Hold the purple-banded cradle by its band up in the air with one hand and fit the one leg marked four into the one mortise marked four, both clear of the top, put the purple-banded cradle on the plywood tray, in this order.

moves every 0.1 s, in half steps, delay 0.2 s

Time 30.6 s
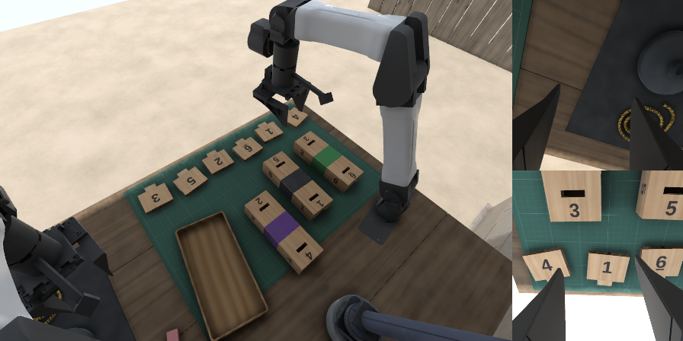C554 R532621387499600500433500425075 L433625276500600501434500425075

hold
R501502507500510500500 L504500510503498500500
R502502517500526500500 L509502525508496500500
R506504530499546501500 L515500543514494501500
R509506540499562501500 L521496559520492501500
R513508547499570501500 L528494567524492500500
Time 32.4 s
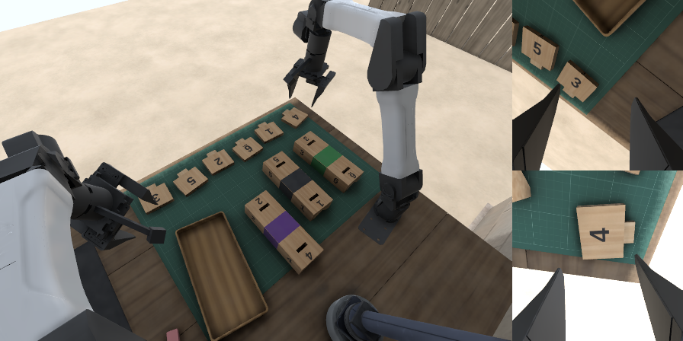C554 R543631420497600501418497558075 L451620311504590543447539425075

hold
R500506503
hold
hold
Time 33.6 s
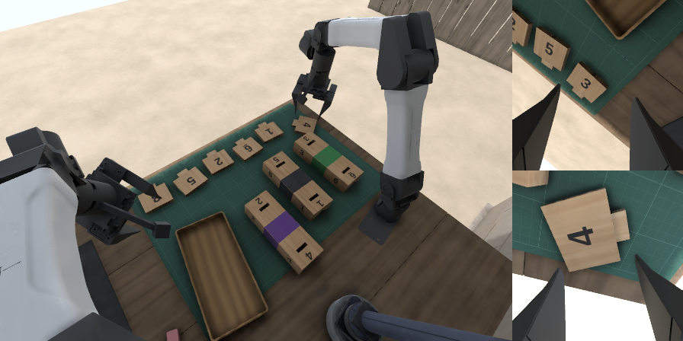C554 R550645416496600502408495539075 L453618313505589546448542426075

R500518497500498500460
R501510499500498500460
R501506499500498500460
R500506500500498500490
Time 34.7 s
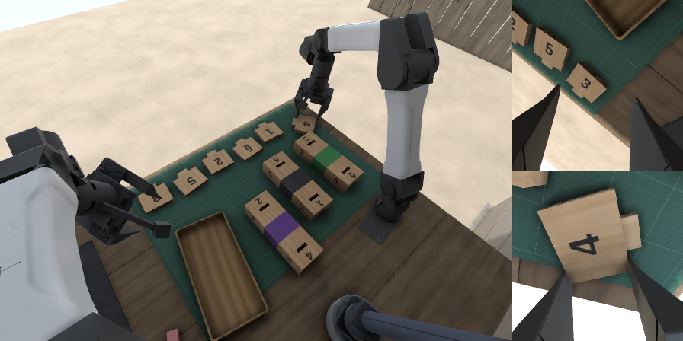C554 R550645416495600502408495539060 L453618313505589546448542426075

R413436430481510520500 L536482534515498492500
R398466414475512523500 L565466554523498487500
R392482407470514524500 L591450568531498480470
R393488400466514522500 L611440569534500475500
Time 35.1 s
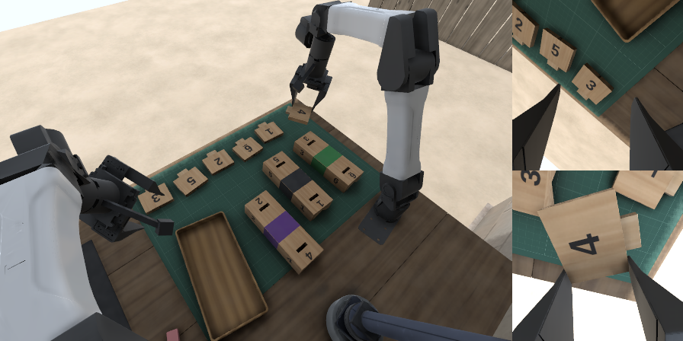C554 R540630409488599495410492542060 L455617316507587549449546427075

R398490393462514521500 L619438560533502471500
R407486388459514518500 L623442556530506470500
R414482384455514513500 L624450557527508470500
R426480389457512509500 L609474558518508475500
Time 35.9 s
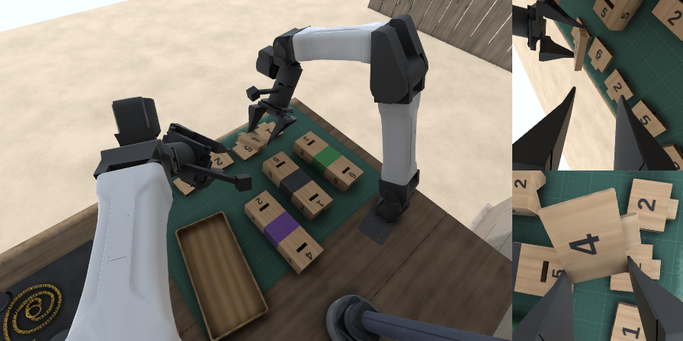C554 R506625369465581454420500560060 L495603340532560573466579450045

R492494485 L511512512
L503506506500500500500
hold
L500502503
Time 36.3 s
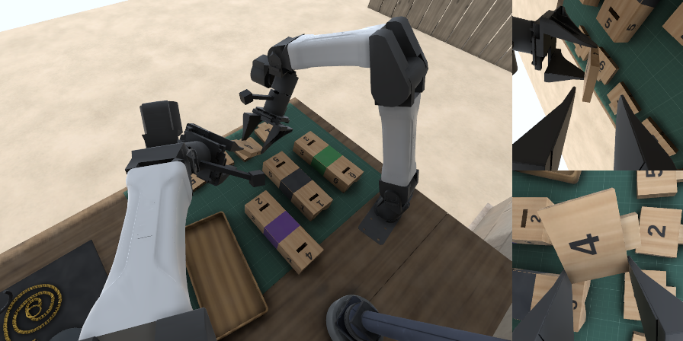C554 R504624364464578448421504562060 L499606343533559573467580450045

L503506516506498503500
L509514537512494505500
L516524553515494505500
L520532558512494505500
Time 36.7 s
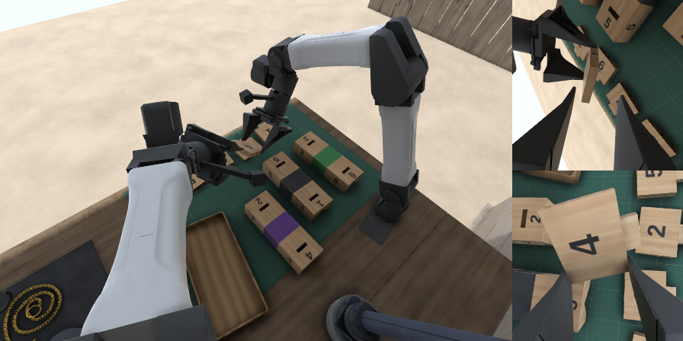C554 R504624364464578448421504562060 L500607345532558575466581451045

L520534552507496502500
L516532542503498500485
L513524532
L509516525501498499460
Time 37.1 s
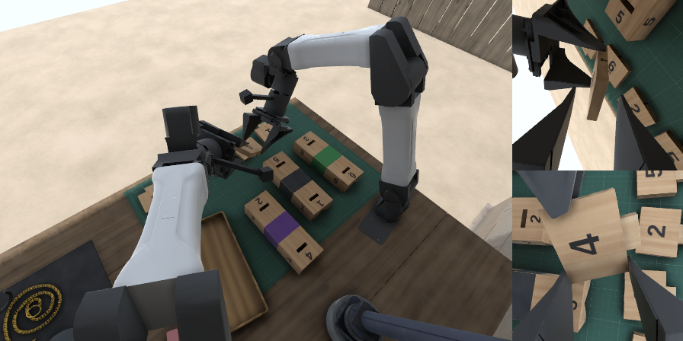C554 R504624364464578448421504562060 L503612354528554579466583456045

L505510514501498499470
L502506509
hold
R497492494496500501515
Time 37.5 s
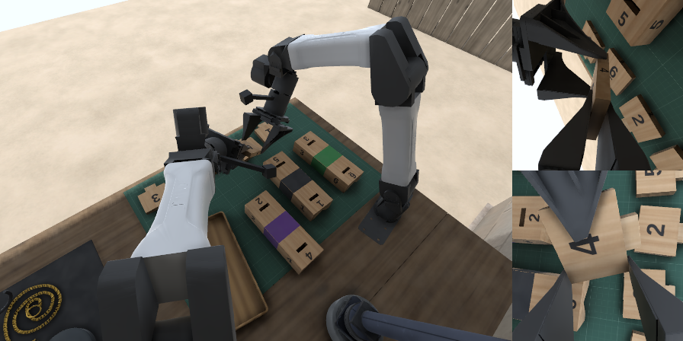C554 R504624364464578449421504562060 L505616358529553580466583457011

hold
hold
L500502503500498500500
hold
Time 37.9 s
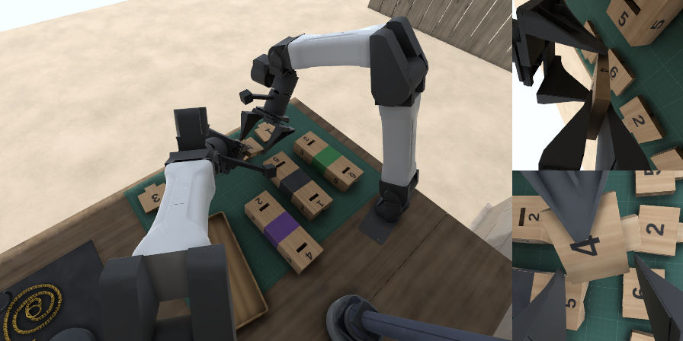C554 R504624364464578449421504561075 L505616358529553580466583457011

R508500512499500501500
R526506535501496501500
R530508530503488500500 L492490488
R522504504506482500500 L482472468
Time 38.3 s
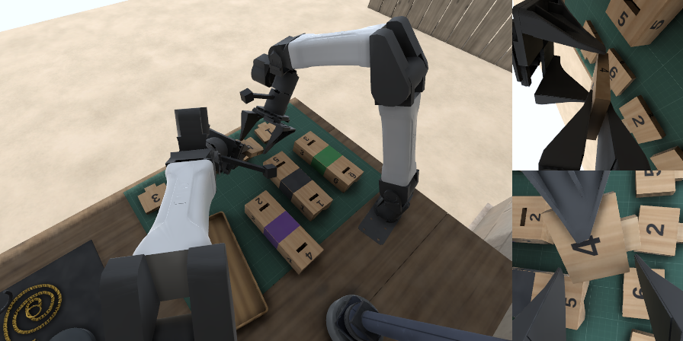C554 R506624367464578448421504561075 L505616358528553580466583456011

R511500479507480499500 L464458439494502500500
R502498463508478500500 L439460415485504498500
R499494433511464501500 L422472398475506493500
R503490395517446504500 L414482392470508487500
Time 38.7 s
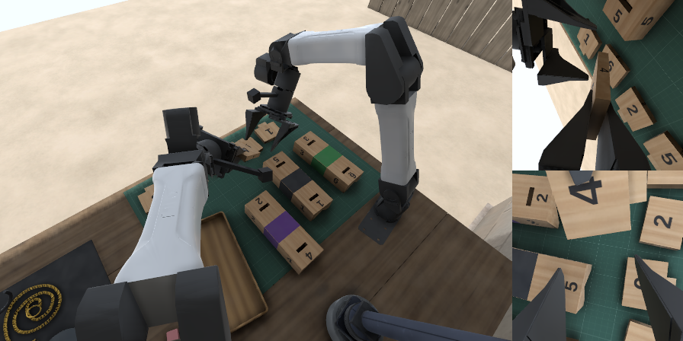C554 R508625365470580447414502551075 L498611348528557577466581453011

R511490369520432504500 L414476392470508479500
R517492364521424505500 L421464391473506473500
R528494367521422505500 L432452392478502466500
R539492376522422507500 L445442394481500461500
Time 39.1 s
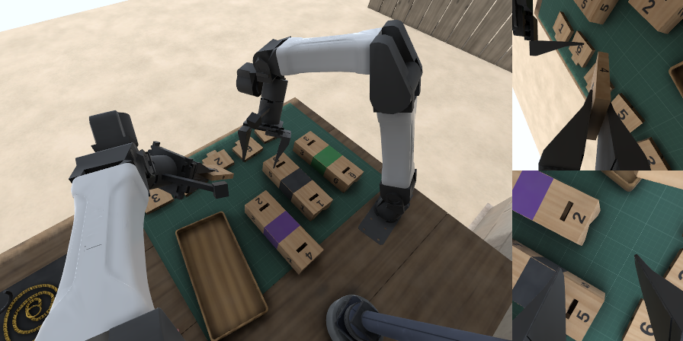C554 R509623343489585448401495514075 L481607328538567563473574438011

R550492382521422508500 L454436407488498460500
R558494388518420508500 L463436426495496464500
R557510411514432504500 L473446449499494472500
R546534437511448498500 L483458467501494480500
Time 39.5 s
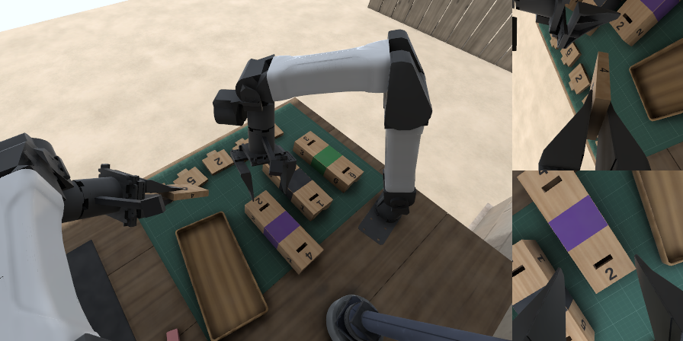C554 R517622320508591459407491464075 L472596310553562558490572431011

R530546465507468493500 L491472481502496487500
R514544485505482493500
R506532497 L499492499
hold
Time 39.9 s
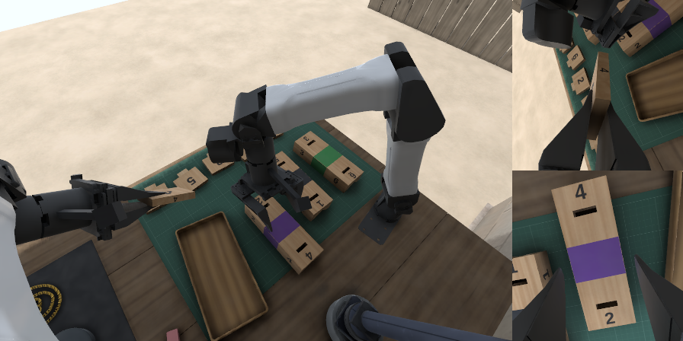C554 R523628311518592466418495442075 L469591306556558559499572431011

hold
hold
R504522499497498497500
R509538495496496496500
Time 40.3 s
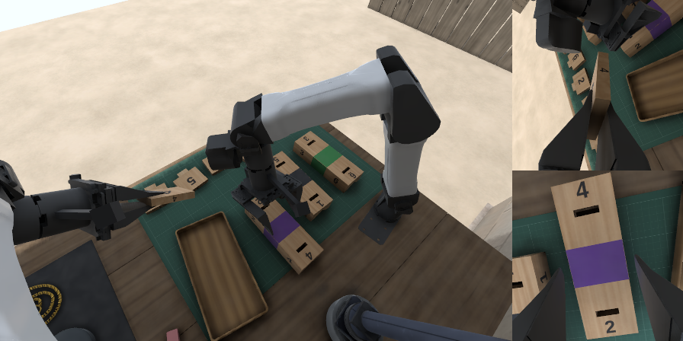C554 R523630311520592467419497441075 L469591306556558559499572431011

R507532493
hold
hold
hold
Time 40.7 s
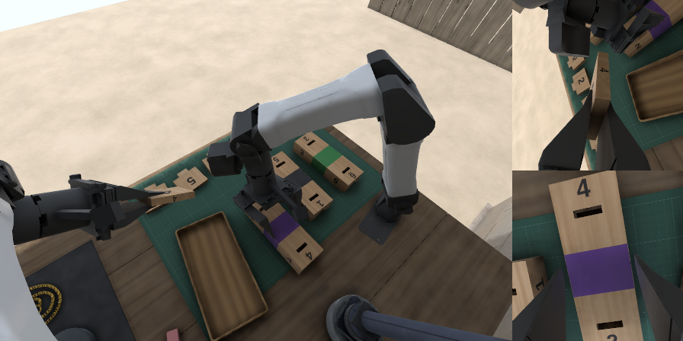C554 R524635310522591466420498440075 L469591306556558559499572431011

R500514497
R500526497
R500540497
R501550499499500501500
R501546499
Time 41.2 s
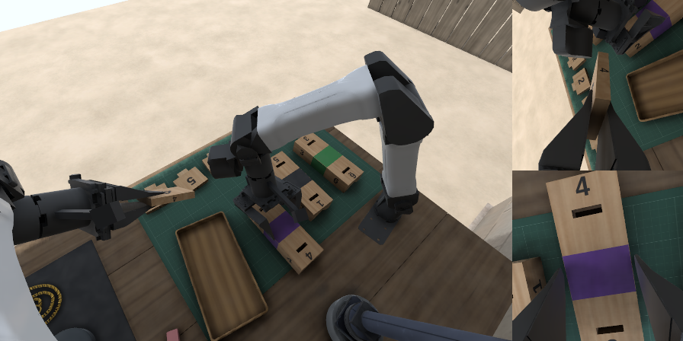C554 R524638310523591466420498440075 L469591306556558559499572431011

R501534499499500501460
R501518499499500501460
R500510500500500500490
R500510500500500500490
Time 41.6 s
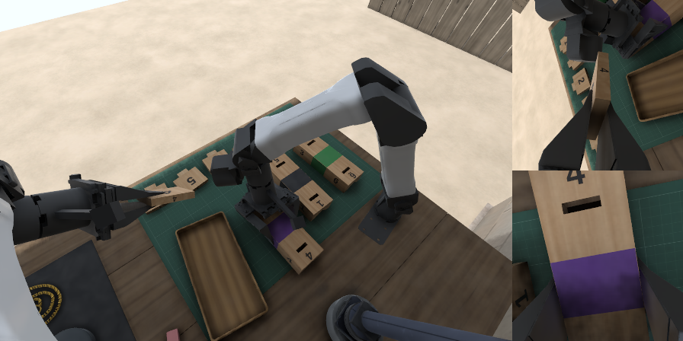C554 R525645310522591466420497440070 L469591306556558559499572431011

R500510500500500500490
hold
R500506500
R497484500
R496456501
R492420497500502503500
R488398495501504507500
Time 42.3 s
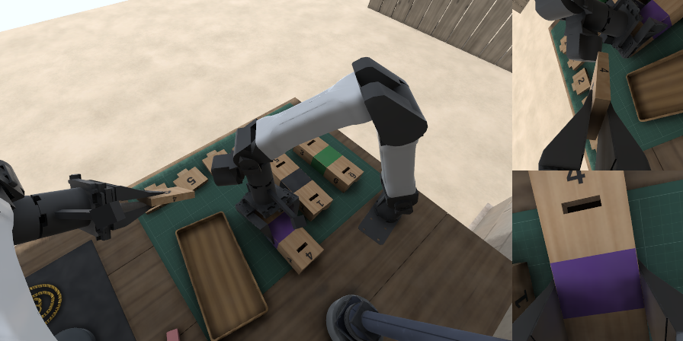C554 R525645310521591466420496440070 L469591306556558559499572431011

R463406509507508520500
R435426526514510533500
R413450538519512542500
R403464547520516546500
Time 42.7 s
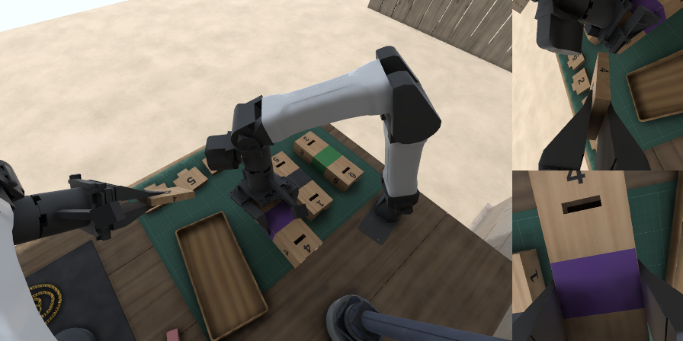C554 R520630312514594469419492442070 L469591306556558559499572431011

R397466553520518546500
R395460551517518546500
R394450550517520546500
R391444550516520548500
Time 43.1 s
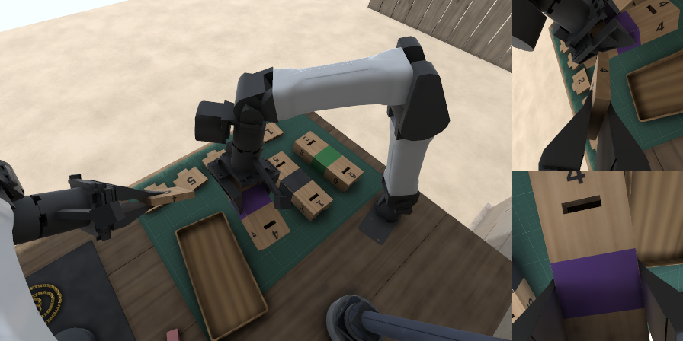C554 R502623320484597483419477446070 L469591306556558559499572431011

R393434551516522548500 L507498502500502497500
R397430550514520549500 L511500503
R413432544512518543500 L512500505499504496500
R430438536509516537500 L512500505
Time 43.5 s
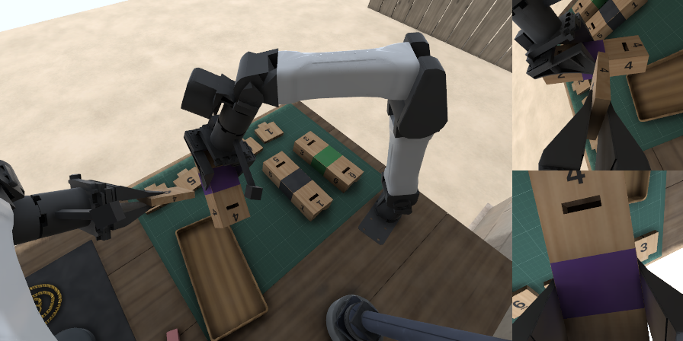C554 R484615330456590498421461452070 L470591306556558559499572430011

R449448527507512529500 L512500505497502497500
R461458519504510523500
R473466511 L506500503
hold
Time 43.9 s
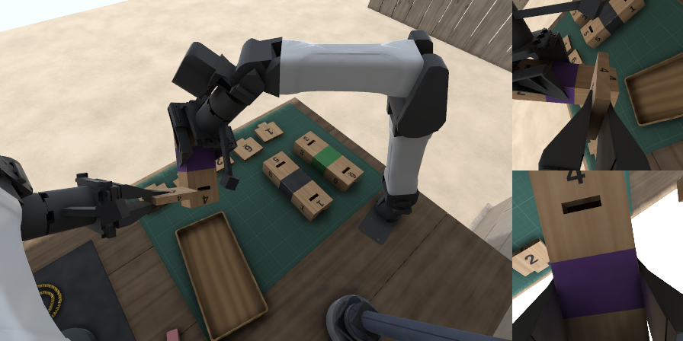C554 R472606338439579510426449456070 L472591307558558557498571430011

hold
hold
L512508511501498501500
L529520523504498504500
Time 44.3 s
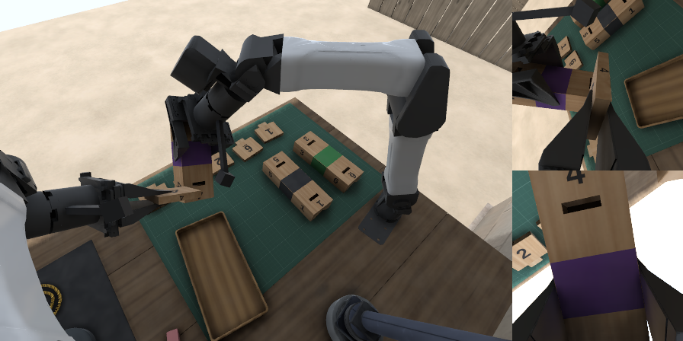C554 R471604338438578511427448457070 L472592307559558557498571429011

L550536541507496507500
L565548552509496510500
L558542547508498509500
L545528535507500507500
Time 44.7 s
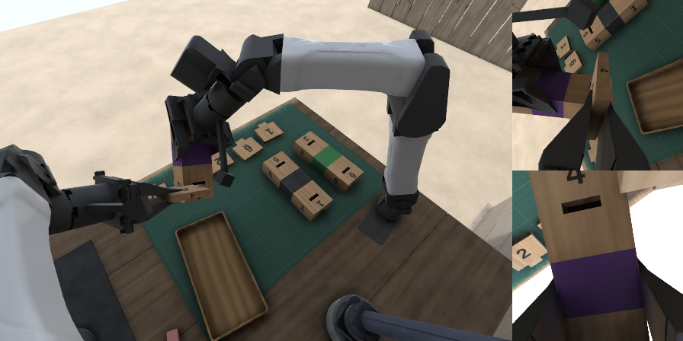C554 R471604338438578511427448457070 L478596312556558559497573431011

L525514518
hold
L503500503
hold
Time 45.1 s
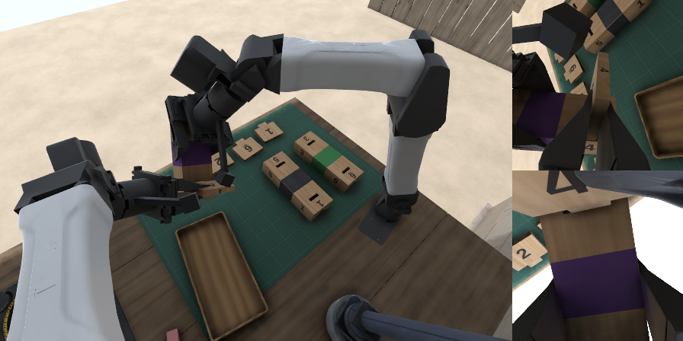C554 R471604338438578511427448457070 L486602318553558561494575434011

hold
L500494503503498500500
L498490504504496502500
R484482501 L496496504
L494504503
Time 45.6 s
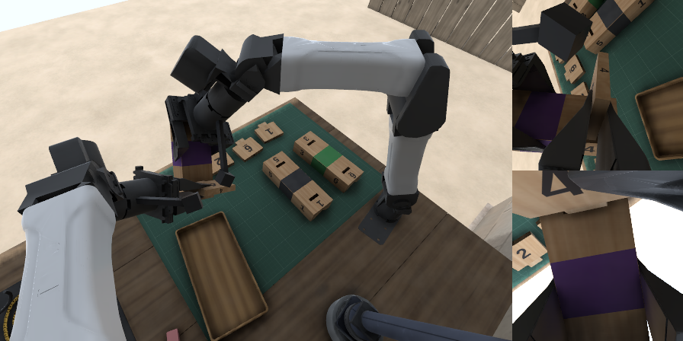C554 R471604338438578511427448457070 L486601318553558562494575435011

R484480501 L494510500
L496512498499498501500
R484478501498502513500 L497514497
R484478501 L497514497496498501500
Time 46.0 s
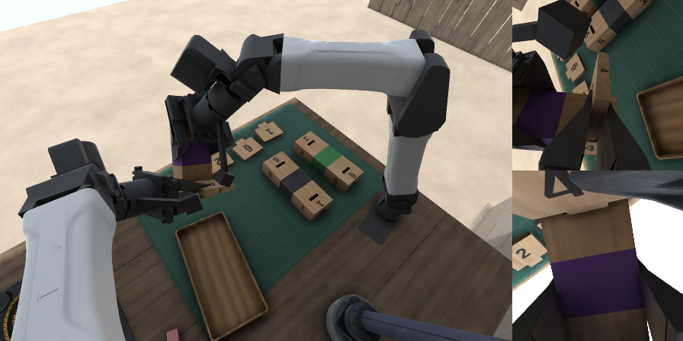C554 R470604338438577511427447457070 L485602318552558563495576435011

R483474499 L500512497493496498500
R480470499498500515500 L503510500490494495500
R478468496 L505506506488494492500
R476470495496500517500 L505504509486496491500
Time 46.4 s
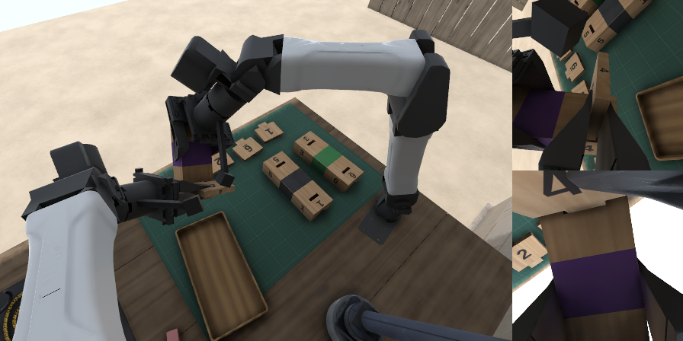C554 R471604338438578511427447457070 L486603318552557563496576435011

R476468495 L503502506489498491500
R475470493 L500500503493500493500
R478470493 L497500500496502493500
R479470495495500515500 L493502501498504491500
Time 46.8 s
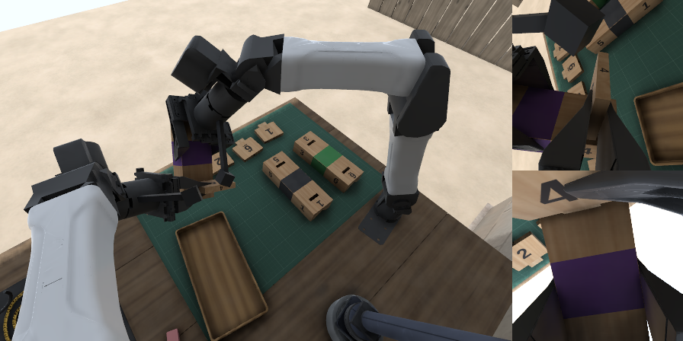C554 R471604338438577511427447457070 L486603320555558561501572431011

R483476493495498512500 L487502498497506494500
R488480492495498510500 L483504499
R492482491497498508500 L480506502500502503500
R495482491497498506500 L480510505501498507500
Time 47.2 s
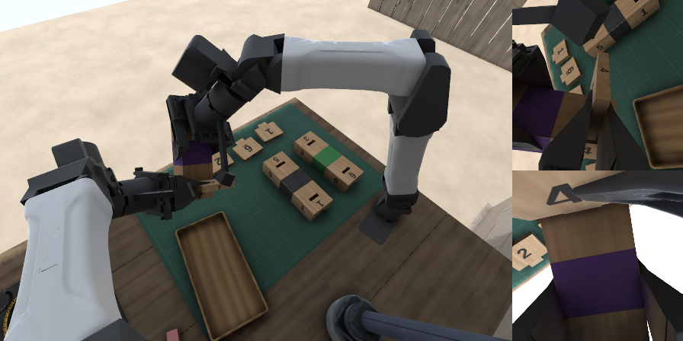C554 R471604338437577510427447457070 L485603319559556558502571430011

R498484491
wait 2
R501486486494496505500 L480518510501494513500
R503482479493494504500 L472526514502490517500
R510480469486488499500 L462534518500488524500
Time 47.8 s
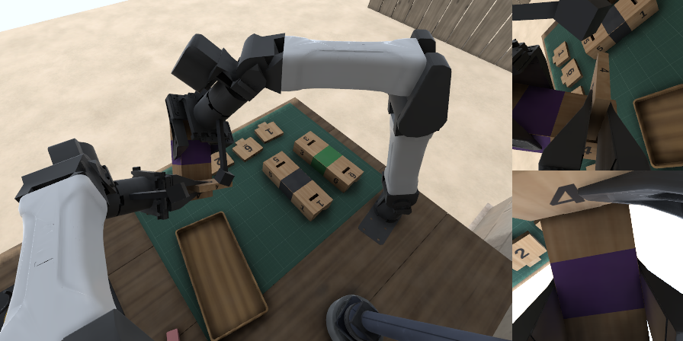C554 R470603338437577511427446457070 L484603319560555558502572430011

R518476457476482495500 L451540523501484531500
R529474439467476490500 L433552528498480540500
R539472424460472488500 L418564531498474545500
R548470413460470488500 L405572535495470551500
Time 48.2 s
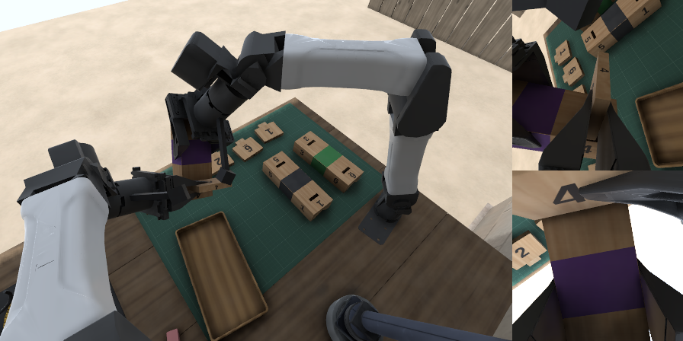C554 R471602337438578508428447456069 L483604320557555561501573432011

R553472406457470488500 L393576537493466555500
R553474406455472486500 L390578537490464558500
R554474405 L389578538490464558500
L390578537490462560500
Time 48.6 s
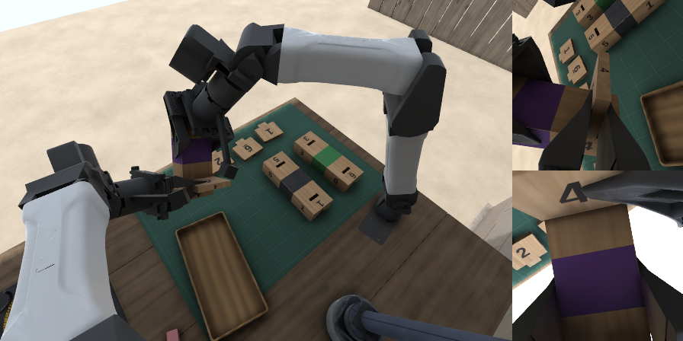C554 R472601336439579504429447454070 L481605321555555563500575434011

hold
R556476404453474486500
hold
hold
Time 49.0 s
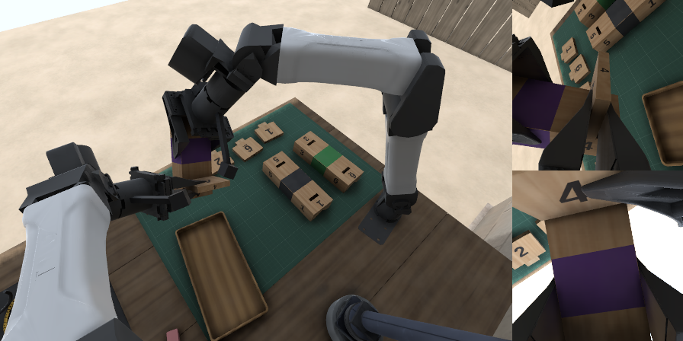C554 R472601336439579504429447453070 L481605321555554564500576435011

R533486435464484490500 L429556526488476540500
R512496468475494496500 L465532515488488519500
R493504498484502501500 L496508501487498501500
R482506522493508504500 L519488491487506485500
R479502522498508507500 L522484488488506484500
